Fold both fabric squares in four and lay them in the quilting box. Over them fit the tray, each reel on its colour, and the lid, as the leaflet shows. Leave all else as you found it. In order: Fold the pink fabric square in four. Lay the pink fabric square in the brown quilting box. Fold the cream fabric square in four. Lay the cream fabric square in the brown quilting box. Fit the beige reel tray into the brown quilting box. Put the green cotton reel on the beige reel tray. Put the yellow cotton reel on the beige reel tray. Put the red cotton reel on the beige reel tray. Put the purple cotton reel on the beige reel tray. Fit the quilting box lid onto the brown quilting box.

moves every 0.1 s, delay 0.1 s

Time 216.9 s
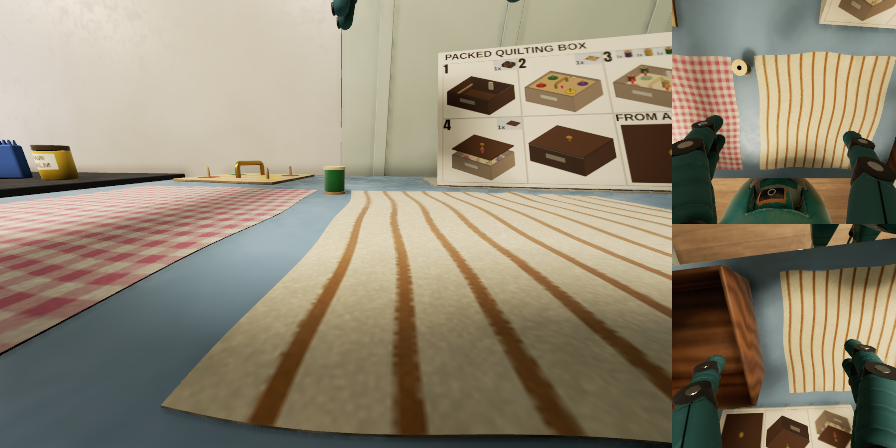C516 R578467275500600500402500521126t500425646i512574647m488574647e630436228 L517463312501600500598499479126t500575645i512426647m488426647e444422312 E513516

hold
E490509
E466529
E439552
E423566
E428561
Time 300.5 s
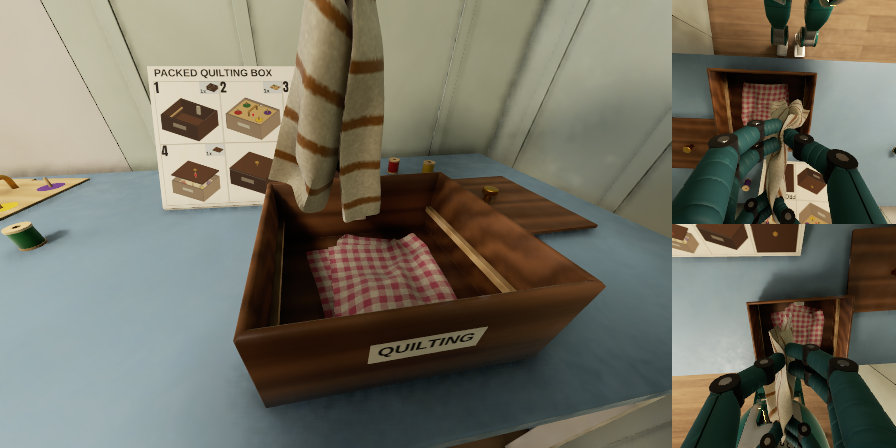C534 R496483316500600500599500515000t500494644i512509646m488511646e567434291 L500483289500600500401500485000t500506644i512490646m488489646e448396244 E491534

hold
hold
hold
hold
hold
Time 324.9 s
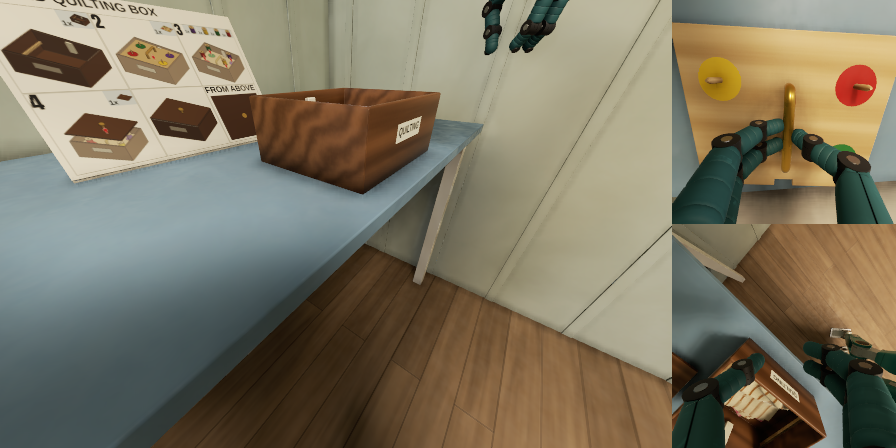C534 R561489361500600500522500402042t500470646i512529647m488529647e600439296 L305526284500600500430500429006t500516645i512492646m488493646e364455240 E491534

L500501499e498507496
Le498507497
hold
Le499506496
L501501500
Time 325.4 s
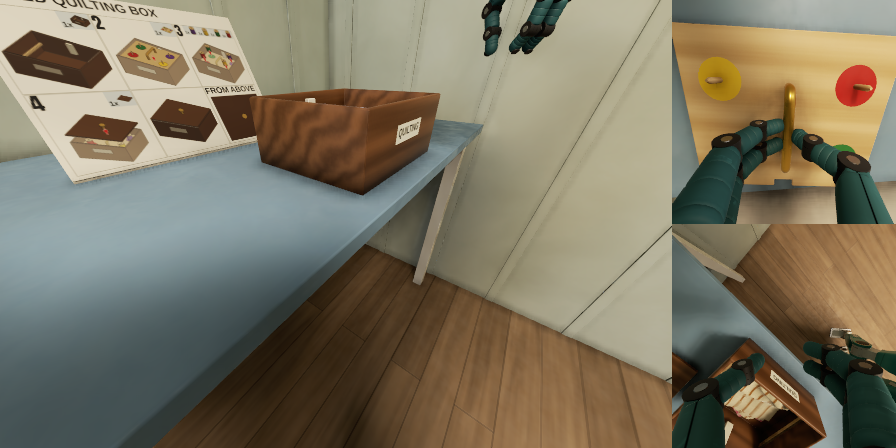C534 R562490361500600500522500402042t500470646i512529647m488529647e600439296 L305526284500600500429500429006t500516645i512493646m488493646e363458238 E491534

Le498508498
hold
Le499509498
hold
Le499510499
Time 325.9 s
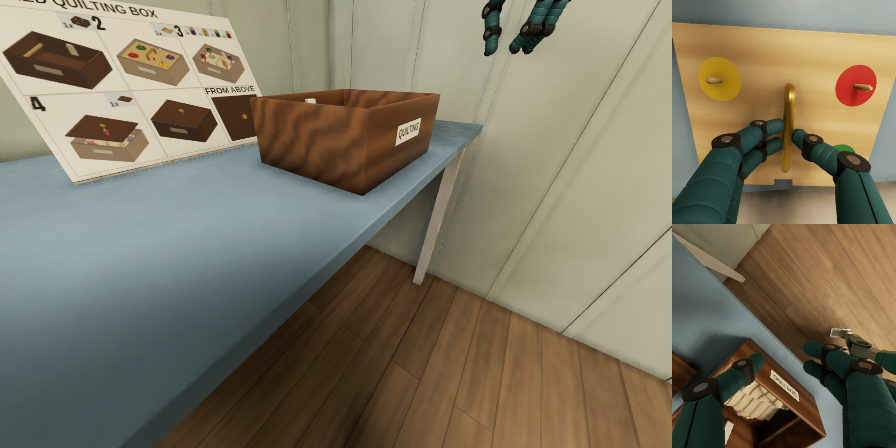C534 R562490361500600500522500402042t500470646i512529647m488529647e600439296 L305526284500600500429500429006t500516645i512493646m488493646e363462236 E491534

hold
Le500509499
L501496500
L504482498
L507468496
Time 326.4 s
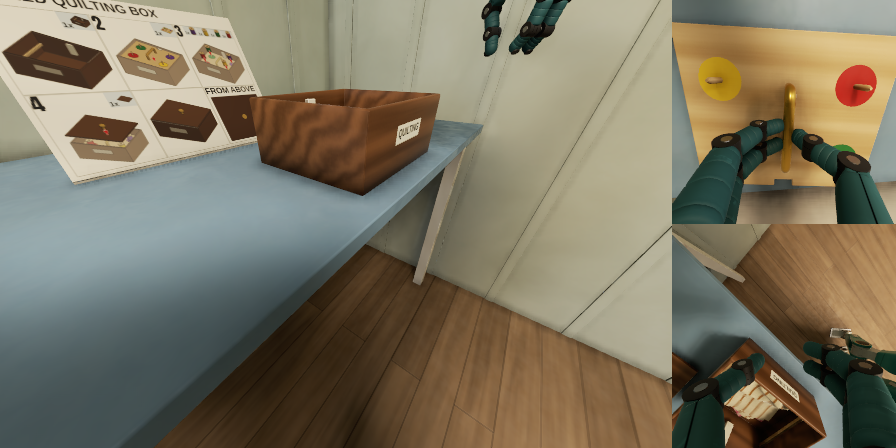C534 R561490361500600500522500402042t500470646i512529647m488529647e600439296 L306526284500600500429500429006t500516645i512493646m488493646e363466235 E491534

L512462494
L520467494501499499500e495480472
L532475493
L542482492
L549484492
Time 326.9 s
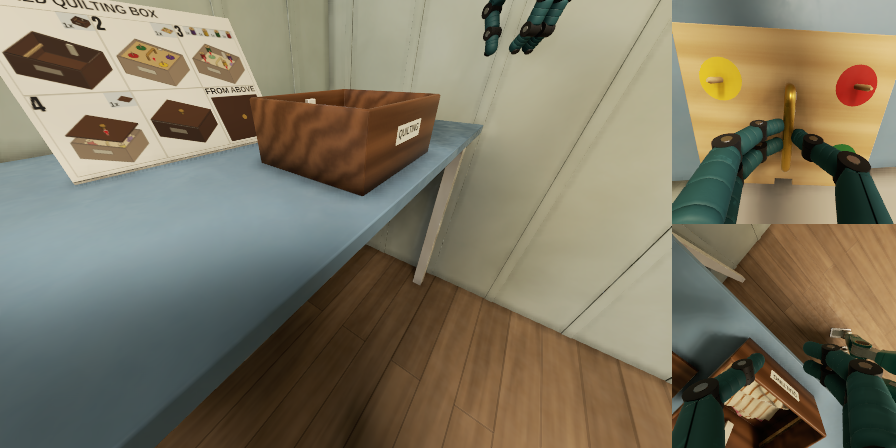C534 R562490361500600500522500402042t500470646i512529647m488529647e600439296 L315510281499600501430500429006t500516645i512493646m488493646e360455221 E491534

L552484493
L553484493
L552487493t500494498i500506498m500505498
L551487494t500508505i500494504m500494504
L538490496t500504505i500497504m500497504
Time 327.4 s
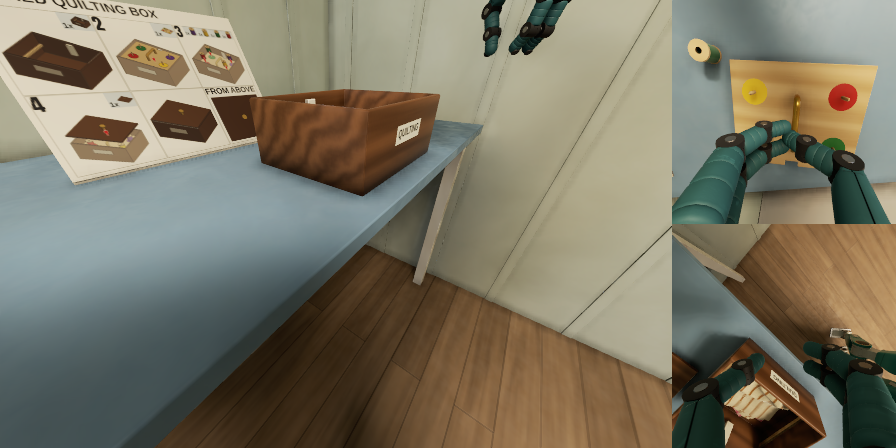C534 R562490361500600500522500402042t500470646i512529647m488529647e600439296 L342502277499600500429499429000t500507641i512499643m488499643e367428209 E491534

Lt500502504i500497503
L502499500t500497501m500500501
Lt500495500
Lt500496498i500503498m500503498
Lt500491495i500508496m500507496
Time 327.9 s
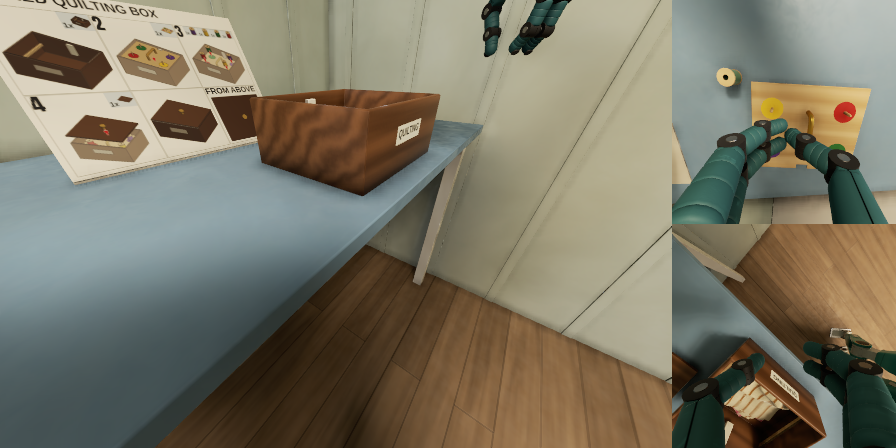C534 R561490361500600500522500402042t500470646i512529647m488529647e600439296 L352500276500600500430500429000t500508646i512496647m488496647e371421207 E491534

L490500501t500494496i500506497m500505497
L468500503t500505499i500493500m500493500
L454503504500501500500t500518501i500479501m500482501
L455507503t500519502i500474501m500476501
L466514502t500519502m500478501
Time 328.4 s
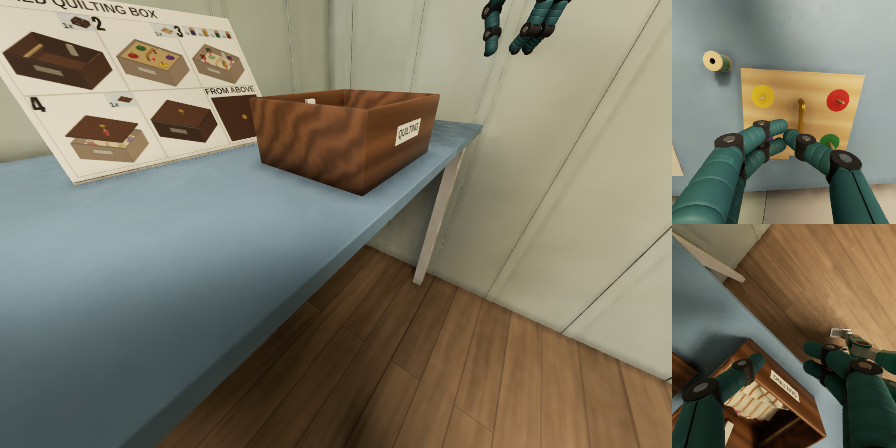C534 R562490361500600500522500402042t500470646i512529647m488529647e600439296 L341500277500600500429500429001t500511644i512492646m488493646e367428209 E491534

L481522501
L492526500i500495500
L498524500t500503500
L500519500
L500512500
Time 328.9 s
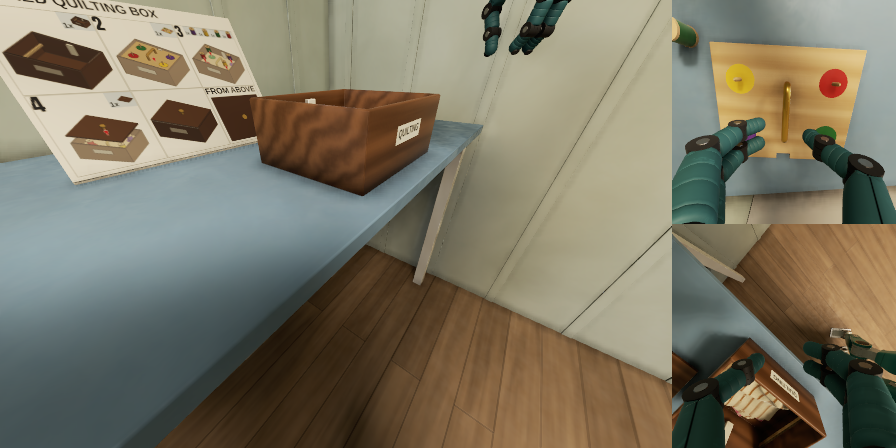C534 R562490361500600500522500402042t500470646i512529647m488529647e600439296 L331511278500600500429500430041t500529646i512472646m488471647e363439211 E491534

L500506500
hold
hold
L500500500
hold
L500506500
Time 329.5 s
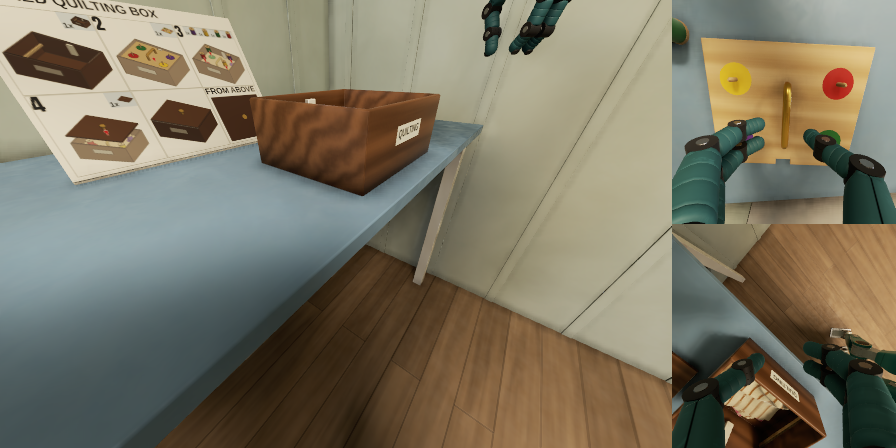C534 R562490361500600500522500402042t500470646i512529647m488529647e600439296 L331514278500600500429500430042t500530646i512471646m488471647e362440212 E491534

L500517500
L500525500499501500500
L499525500
L499519500
L500513499
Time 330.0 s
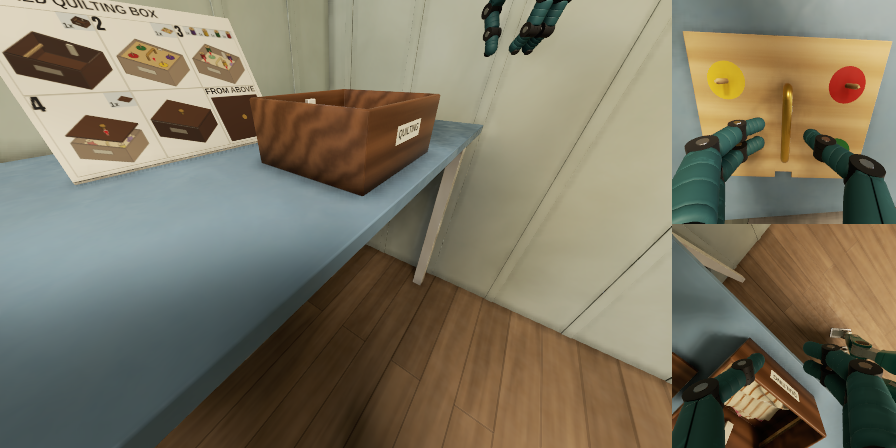C534 R561490361500600500522500402042t500470646i512529647m488529647e600439296 L331523278500600500428500430042t500530646i512471646m488471647e361446212 E491534

L501508499
L500503500
hold
hold
hold
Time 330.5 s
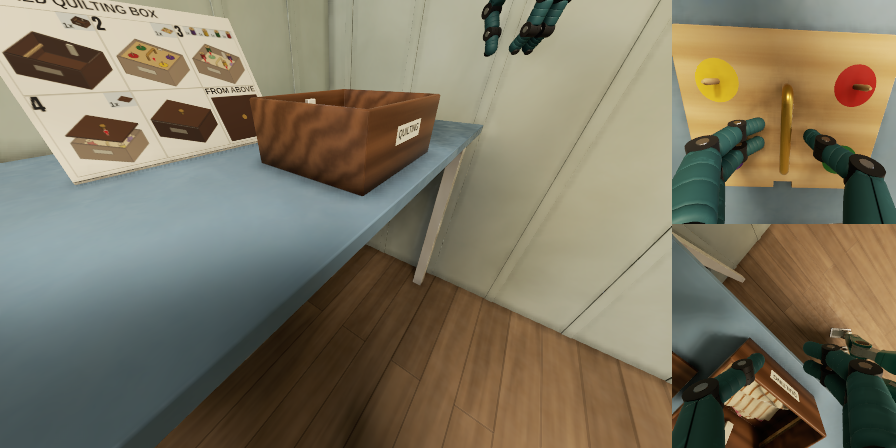C534 R562490361500600500522500402042t500470646i512529647m488529647e600439296 L331527278500600500428500430042t500530646i512471646m488471647e360448213 E491534

Lt500495500i500505500m500505500
hold
Lt500495500m500505500
Lt500495500i500505500m500505500
Lt500495500i500505500m500505500
Lt500495500m500505500
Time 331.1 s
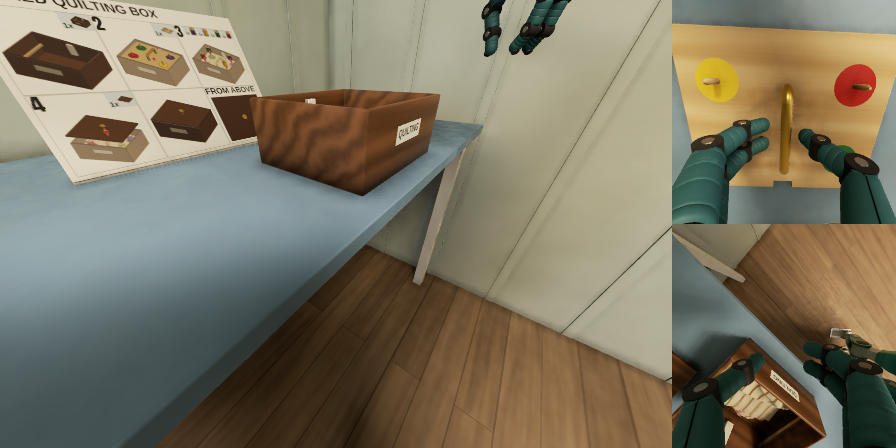C534 R562490361500600500522500402042t500470646i512529647m488529647e600439296 L331527278500600500428500430029t500524646i512477646m488477647e360448213 E491534

Lt500495500i500505500m500505500
Lt500495500i500505500m500505500
Lt500495500i500505500m500505500
Lt500495500i500505500m500505500
Lt500495500i500505500m500505500
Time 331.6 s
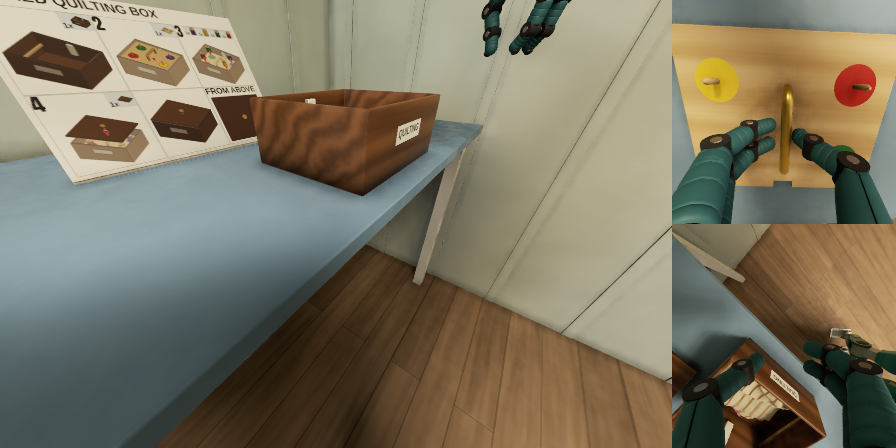C534 R562490361500600500522500402042t500470646i512529647m488529647e600439296 L331527278500600500428500430015t500516646i512484646m488484647e360448213 E491534

Lt500499500i500505500m500505500
Li500505500m500505500
Li500502500m500505500
Lt500496498m500502499
Lt500489496i500505497m500505497
Lt500484493i500510495m500509495
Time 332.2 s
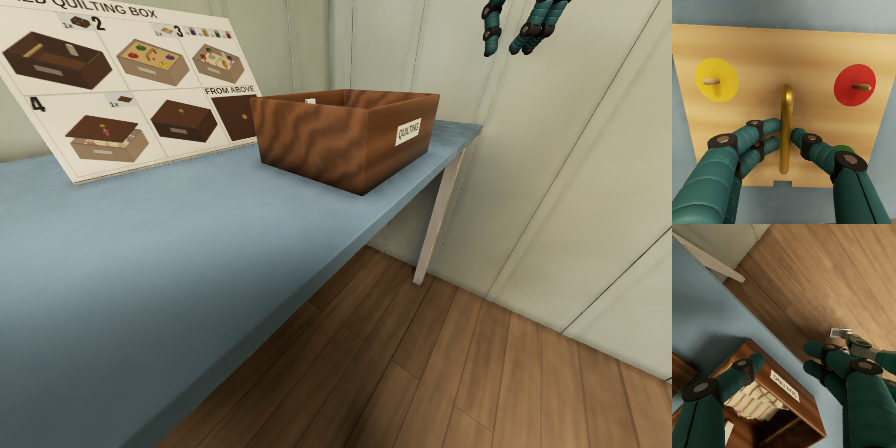C534 R562490361500600500522500402042t500470646i512529647m488529647e600439296 L331527278500600500428500430010t500516646i512488647m488489647e360448212 E491534

Lt500483493i500512495m500512495
hold
hold
Li500512495
hold
L501499501
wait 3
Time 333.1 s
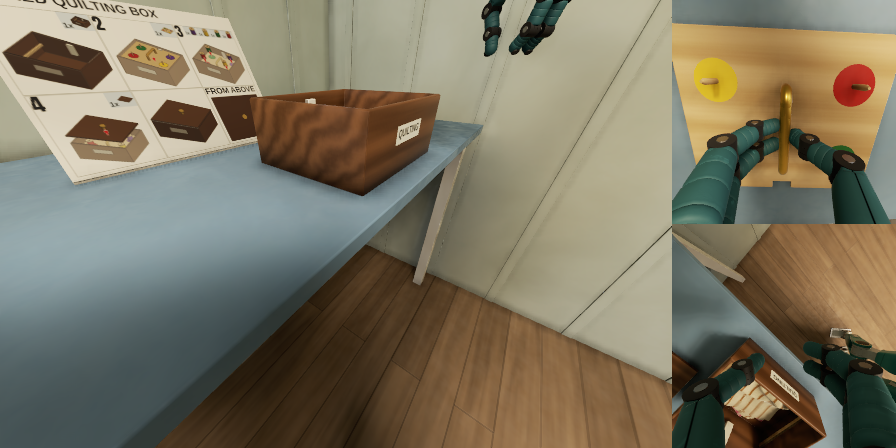C534 R562490361500600500522500402042t500470646i512529647m488529647e600439296 L331527278500600500428500430006t500513645i512489646m488489646e360448213 E491534

L499483499
L499466498
L500458499
L505461499
L519467499
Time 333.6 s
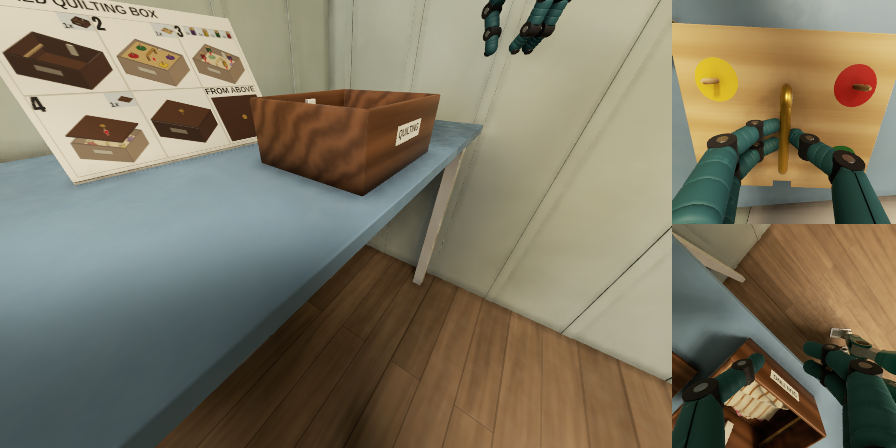C534 R562490361500600500522500402042t500470646i512529647m488529647e600439296 L331514277500600500428500430006t500513645i512489646m488489646e362441212 E491534

L535475498
L546480498
L552481498
L553483499e517472491
L553483500e514479492
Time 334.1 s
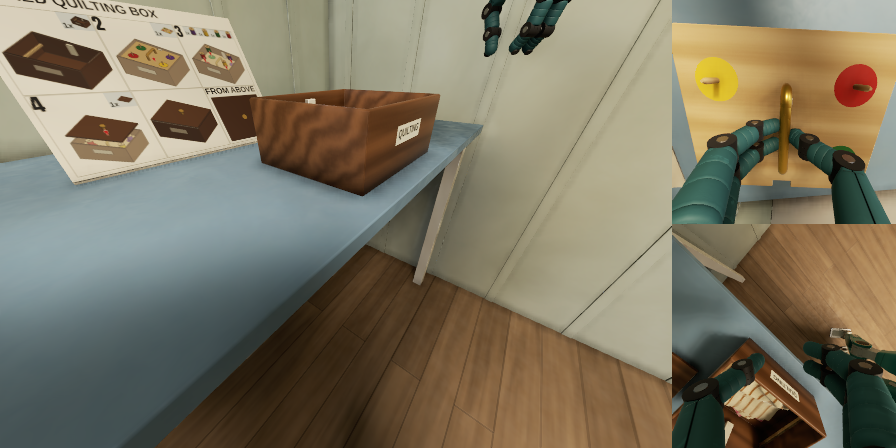C534 R562490361500600500522500402042t500470646i512529647m488529647e600439296 L352502276499600499428499430006t500513645i512489646m488489646e370422209 E491534

L553484504501500499500e511485495
L551486507
L550488513500498499500
L549490518500496500500
L547492523500495500500e506495526
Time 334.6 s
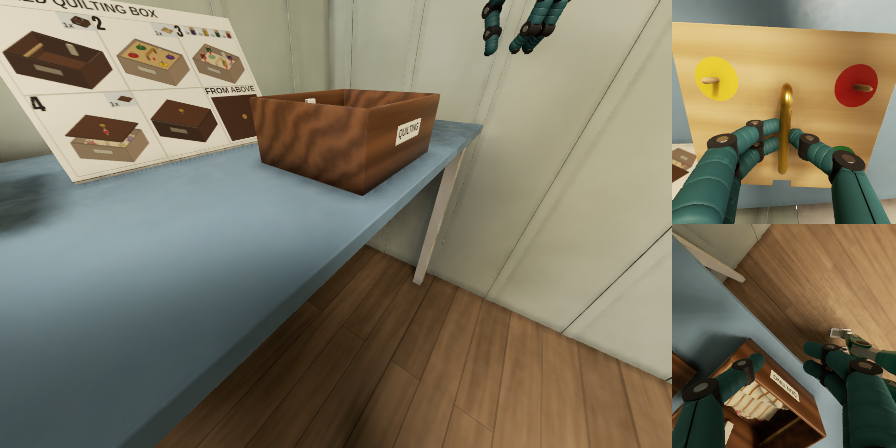C534 R562490361500600500522500402042t500470646i512529647m488529647e600439296 L380495281499600500430499429006t500513645i512489646m488489647e376415208 E491534

L546492527500495499500e517485533
L546493530500495499500e526480537
L545494531501496499500e524487537
L541495528501496499500e517496533
L535495525501496499500e513500528
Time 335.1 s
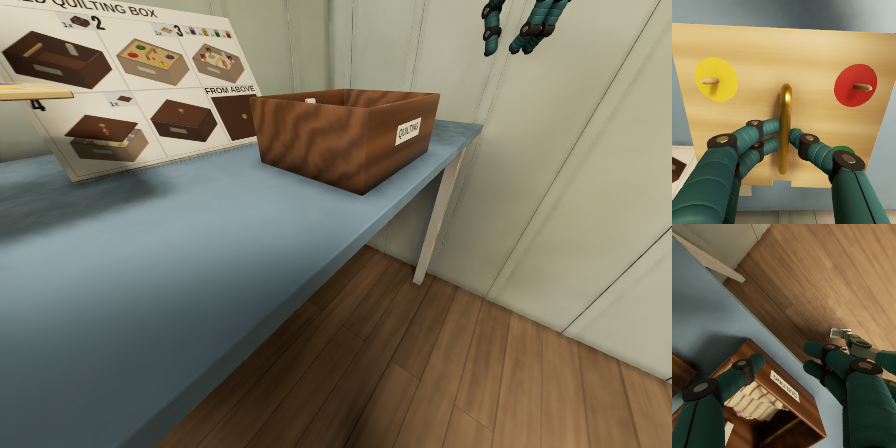C534 R562490361500600500522500402042t500470646i512529647m488529647e600439296 L405492295499600499436499423006t500513645i512489646m488489647e385408226 E491534

L525496518e509501520
L515497511501499500500e505502511
L507498505501499500500
hold
hold
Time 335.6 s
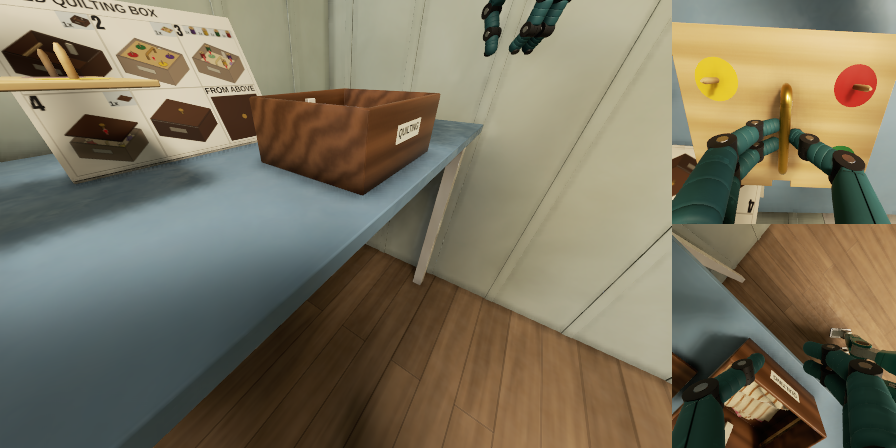C534 R562490361500600500522500402042t500470646i512529647m488529647e600439296 L415491301499600499439499421006t500513645i512489646m488489647e390408236 E491534

hold
hold
B502498500
B507493500
Lt500486494m500513494 B515485501
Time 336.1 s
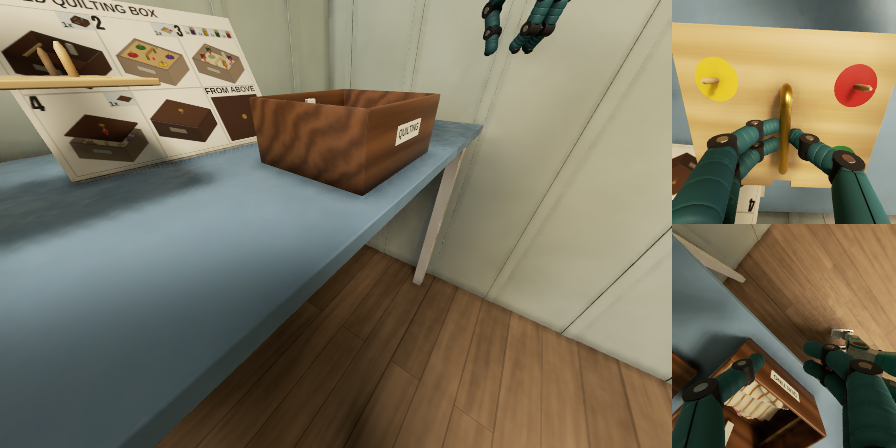C534 R562490361500600500522500402042t500470646i512529647m488529647e600439296 L415491302500600500439500421006t500513645i512489646m488489647e389408235 E491534

B523477501
B529472501
B532469501
B532468502
B530470502
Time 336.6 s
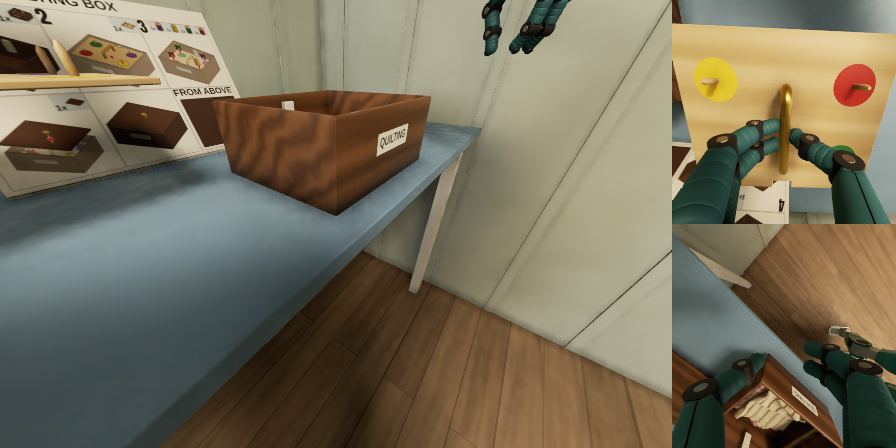C534 R562490361500600500522500402042t500470646i512529647m488529647e598439294 L415491302500600500439500421006t500513645i512489646m488489646e388408233 E491534

B526474502
B520480501
B512487500
hold
hold
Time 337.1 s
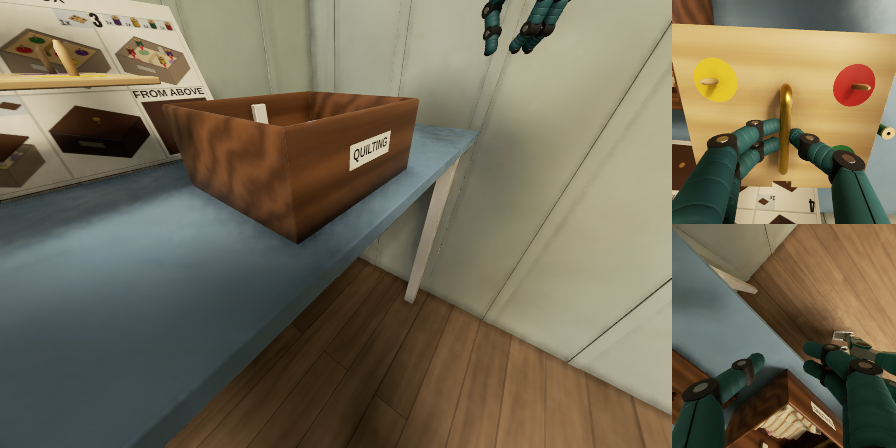C534 R562490361500600500522500402042t500470646i512529647m488529647e599439295 L415491302500600499439499421006t500513645i512489646m488489646e389408235 E491534

hold
hold
hold
hold
hold
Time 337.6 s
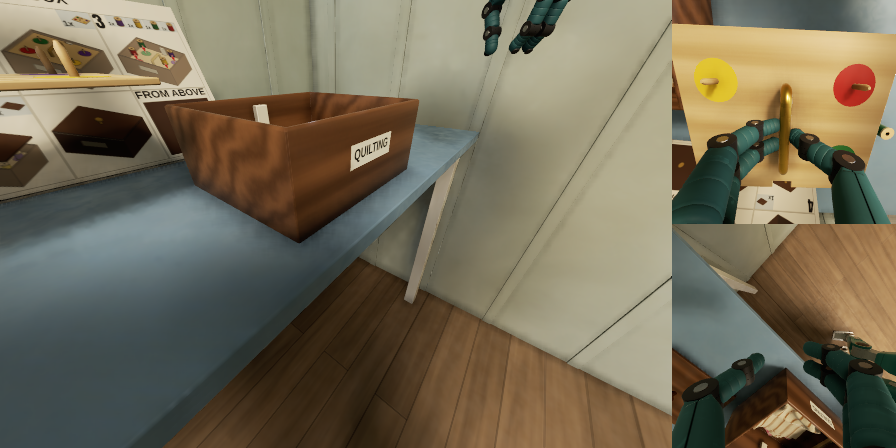C534 R561490361500600500522500402042t500470646i512529647m488529647e600439296 L415491302500600500439500421006t500513645i512489646m488489646e389408235 E491534

hold
hold
R497500499
R480500496500499500500
R460500492500497500500
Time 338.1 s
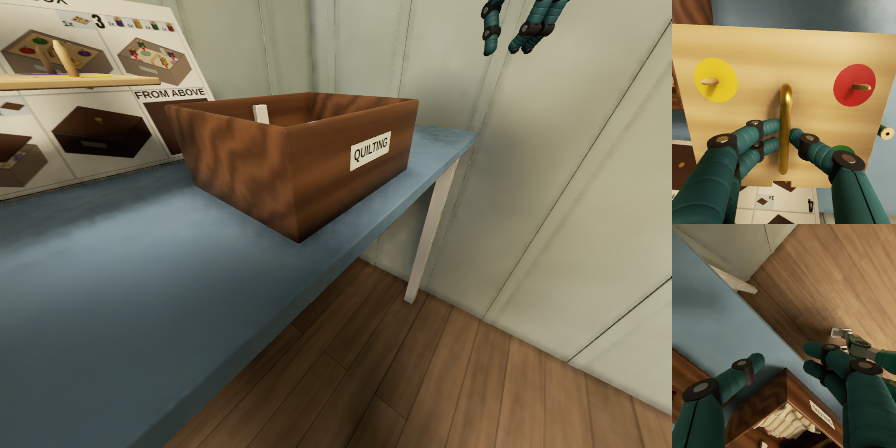C534 R560490360500600500522500402042t500470646i512529647m488529647e600439296 L415491302500600500439500421006t500513645i512489646m488489646e389408235 E491534

R450500490500496500500
R450500490500496500500
R450499490500497500500
R451499490500497500500
R451500490500496501500
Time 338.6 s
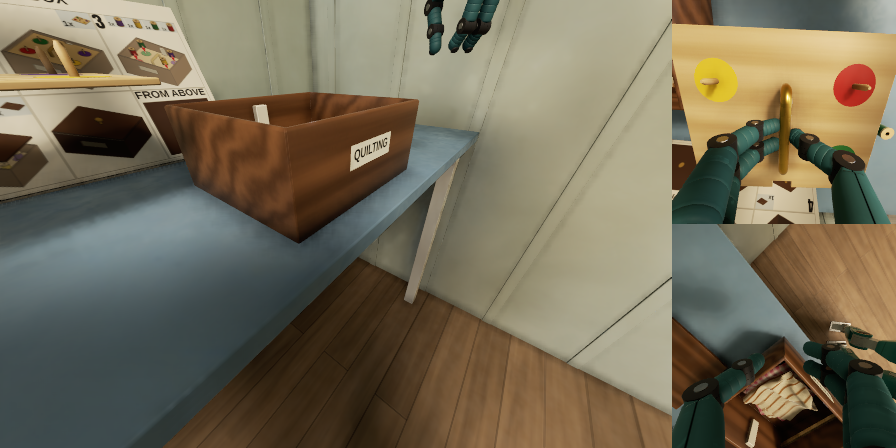C534 R537490355500600500527500404042t500470646i512529647m488529647e589439302 L415491302500600500439500421006t500513645i512489646m488489646e390408235 E491534

R451501490500496501500e470495510
R450500490500497500500e468495508
R450499489500497500500
R451499490500496500500
R451500490500496500500
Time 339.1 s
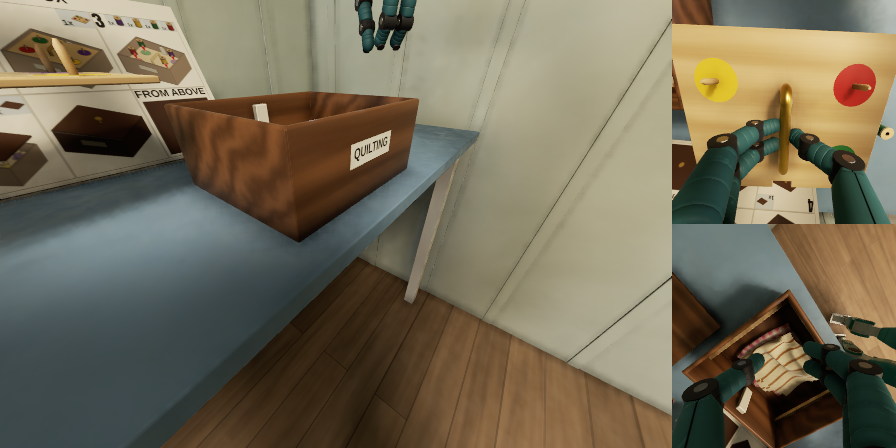C534 R507489349500600500534500406042t500470646i512529647m488529647e572437307 L415490302500600500439500421006t500513645i512489646m488489646e389408235 E491534

R451500490500497501500
R450500490500497501500
R450500490500496500500
R451500490500496500500
R456500491501497501500
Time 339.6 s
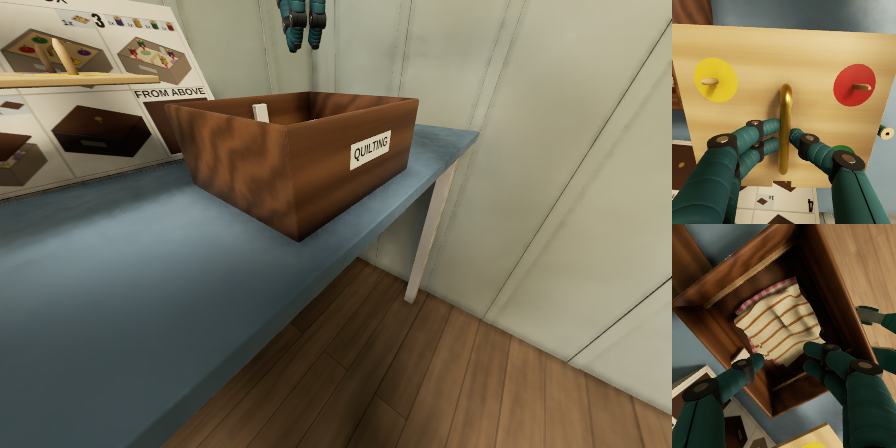C534 R481490343501600499541499409042t500470646i512529647m488529647e550438309 L415490302500600500439500421006t500513645i512489646m488489646e389408235 E491534

R463500492501498501500
R474500495500498500500
R484500497
R492500498
hold
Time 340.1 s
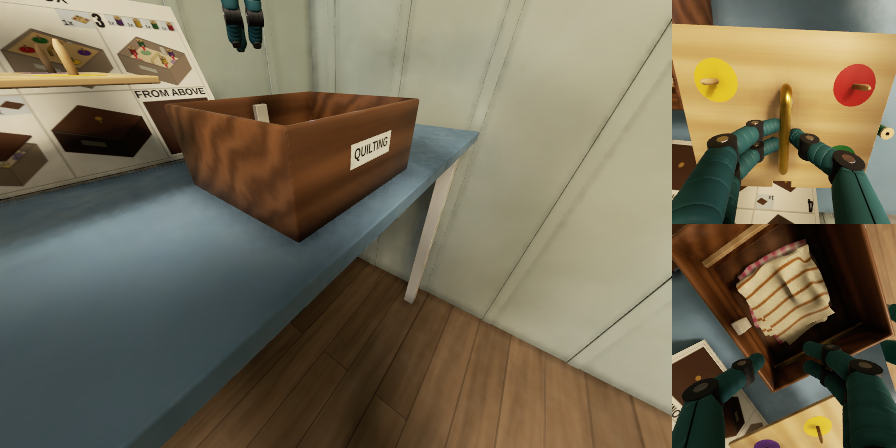C534 R466490340500600499544499410042t500470646i512529647m488529647e533439306 L415490302500600500439500421006t500513645i512489646m488489646e390408235 E491534

hold
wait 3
B500498499
B501494498
B502490496
R502500501 B503486494
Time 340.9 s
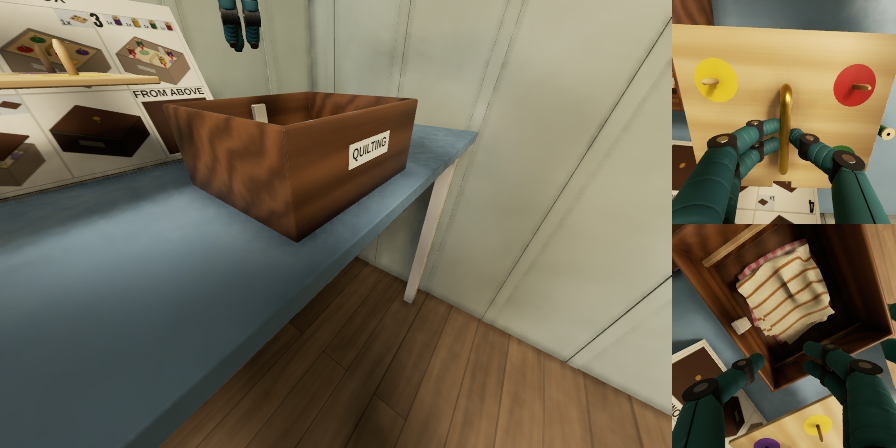C534 R466490340500600500544499410042t500470646i512529647m488529647e532439306 L415491302500600500439500421006t500513645i512489646m488489646e390408236 E491534

B504482492
B504478491
B505474490
B505471488
B506469487
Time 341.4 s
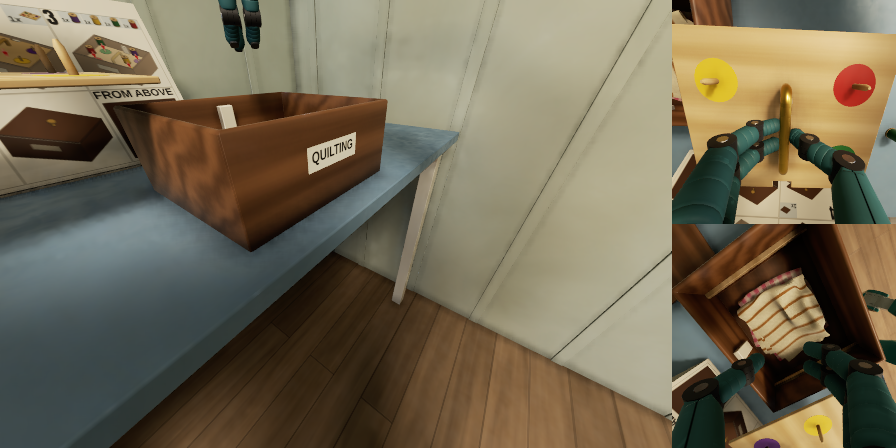C534 R466490340500600500544499410042t500470646i512529647m488529647e532439306 L415491302500600500439500421006t500513645i512489646m488489646e390408235 E491534

B506467486
B507465486
B507463485
B507462484
B507462484
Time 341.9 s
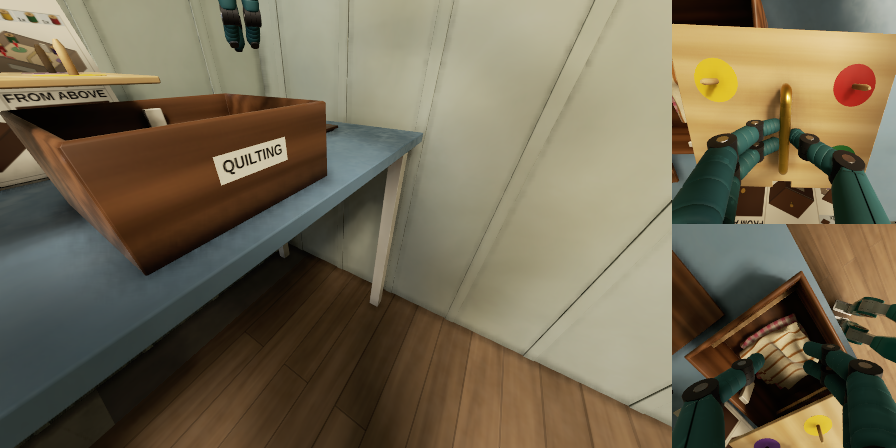C534 R466490340500600499544499410042t500470646i512529647m488529647e532439305 L415490302500600500439500421006t500513645i512489646m488489646e390408235 E491534

B507462484
B507462484
B507462485
B507463485
B506465486
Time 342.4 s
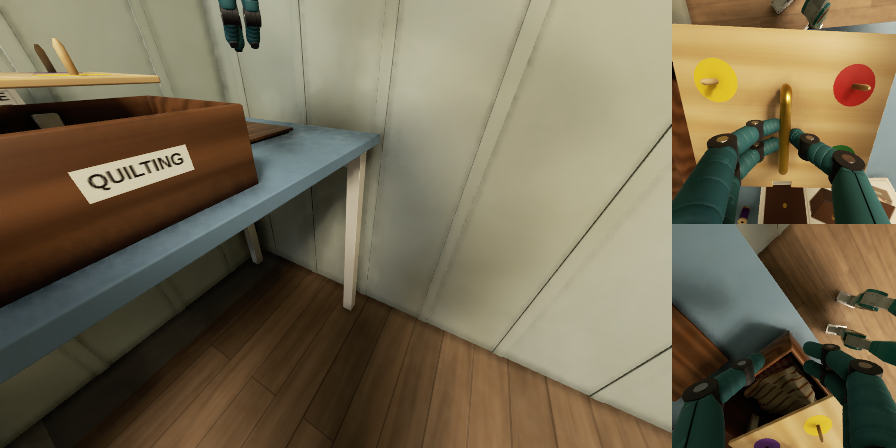C534 R466490340500600499544499410042t500470646i512529647m488529647e532439305 L415490302500600500439500421006t500513645i512489646m488489646e389408235 E491534

B506467486
B505470488
B505473489
B505476490
B504480491
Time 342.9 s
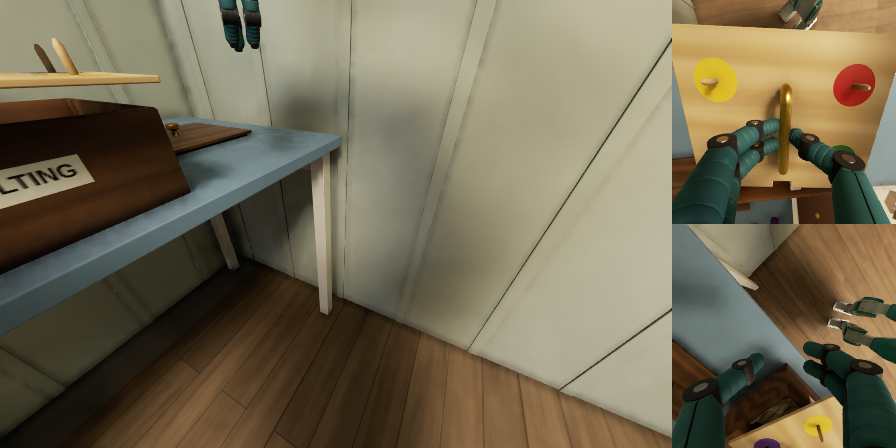C534 R466490340500600499544499410042t500470646i512529647m488529647e532439305 L415490302500600500439500421006t500513645i512489646m488489646e389408235 E491534

B503484493
B502488495
B502491497
hold
hold
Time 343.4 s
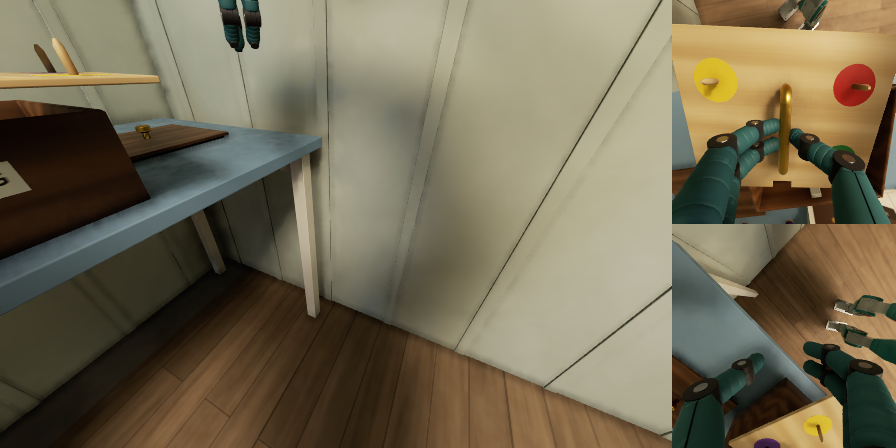C534 R466490340500600499544500410042t500470646i512529647m488529647e532439306 L415490302500600500439500421006t500513645i512489646m488489646e389408235 E491534

hold
hold
hold
hold
hold
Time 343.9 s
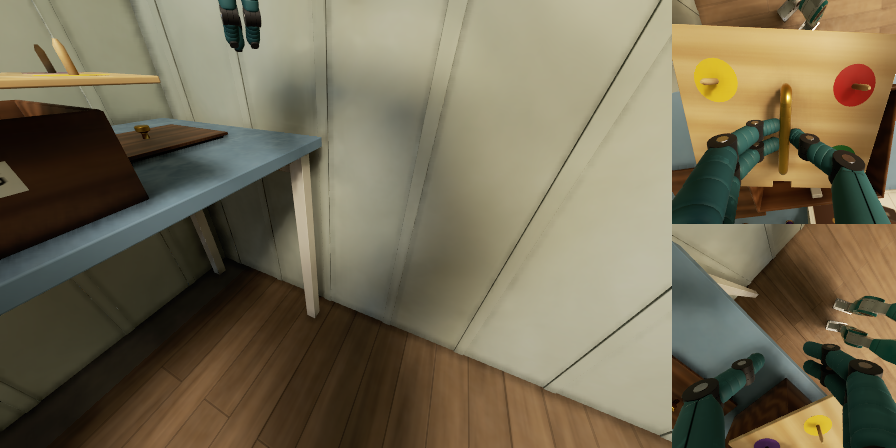C534 R466490340500600499544499410042t500470646i512529647m488529647e532439305 L415490302500600500439500421006t500513645i512489646m488489646e389408235 E491534

hold
E503500
E519499
E549497
E583495
E613493
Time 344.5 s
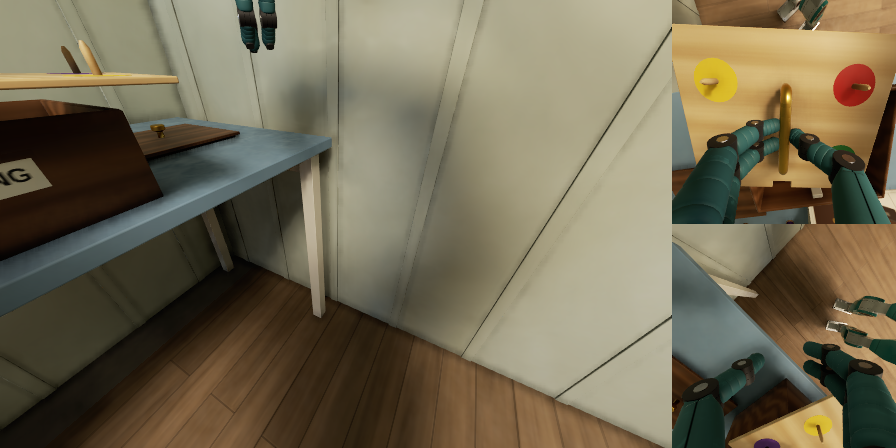C534 R474490342500600499537499407042t500470646i512529647m488529647e538439303 L420491307500600500433500426006t500513645i512489646m488489646e390408243 E496534

E630493
E632493
E618493
E590495
E554497
